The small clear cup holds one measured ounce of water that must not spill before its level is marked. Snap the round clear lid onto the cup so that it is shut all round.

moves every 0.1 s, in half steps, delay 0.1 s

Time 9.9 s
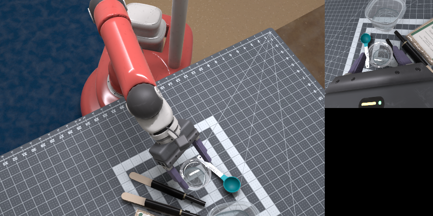C563 R530750334554571455436500423077e471729441

hold
hold
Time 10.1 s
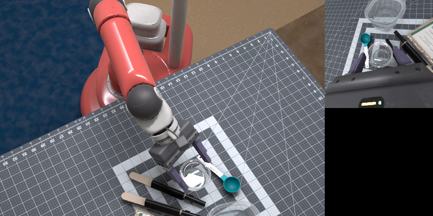C563 R530750334554571455436500423077e471730440

hold
R500500502500500500533
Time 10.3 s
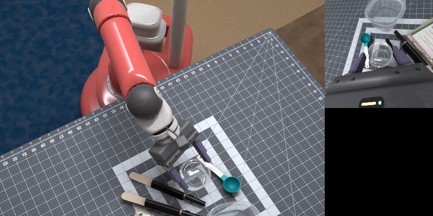C563 R530750334554571455436500423077e471729441

hold
hold
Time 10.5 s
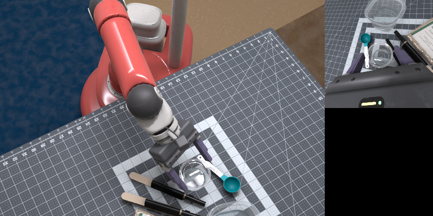C563 R530750334554571455436500423091e471729441

hold
hold
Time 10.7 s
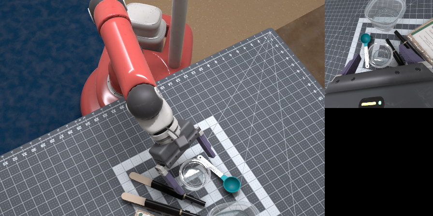C563 R530751334554571455436500423110e471729441

hold
R492488506
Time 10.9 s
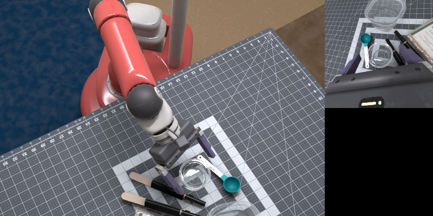C563 R530751334554571455436500423110e471729441

R480470516
R465452529500500502500
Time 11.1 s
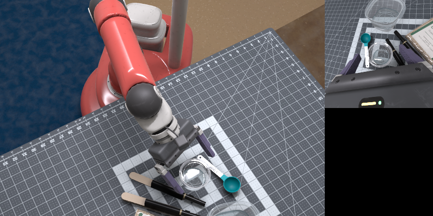C563 R529749334554571455436500423110e471729441

R451442542501500502500
R446444545503500503500
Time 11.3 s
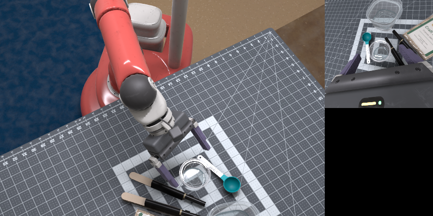C563 R525744338554572455436500423110e472729443

R449456543
R462474530
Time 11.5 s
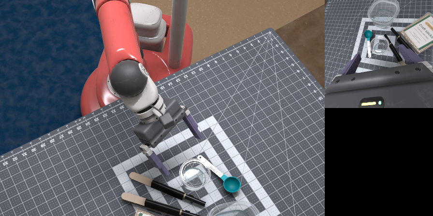C563 R520738342553572456436500423110e473728447

R482490516
hold
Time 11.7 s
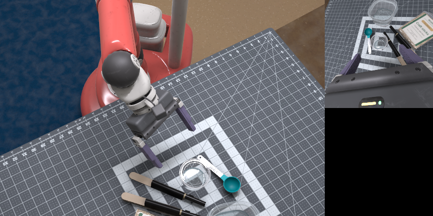C563 R517736345553573456436500423110e475727450

R500500502
hold
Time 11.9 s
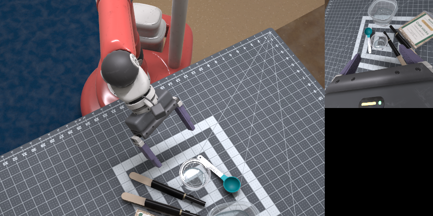C563 R517736345553573456436500423110e475727450

hold
hold
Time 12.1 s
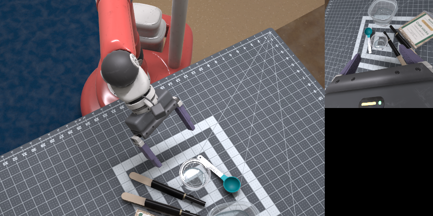C563 R517736345553573456436500423110e475727450

hold
hold
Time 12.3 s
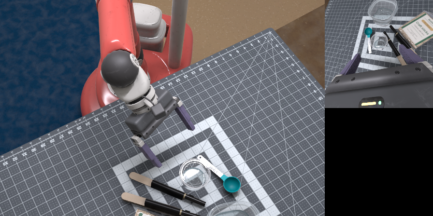C563 R517736345553573456436500423110e475727450

hold
hold
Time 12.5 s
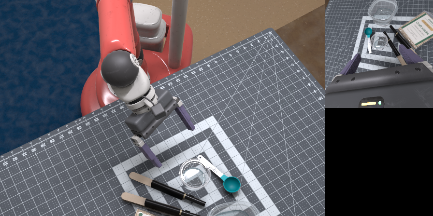C563 R517736345553573456436500423110e475727450

done
